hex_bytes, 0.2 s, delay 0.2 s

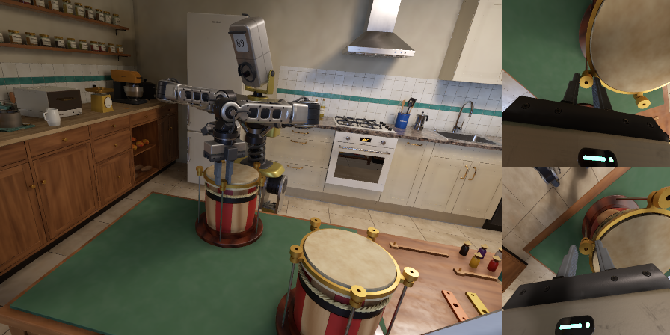R -78 324 939, 0 100 0, 83 0 -56, 34. L -57 327 728, 0 100 0, 82 0 57, 24. Base. Camera 572, 3 36 93, 100 -8 0

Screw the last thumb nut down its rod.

8017FF7FE818802250B1F8008008007FF803DB1FED800800800
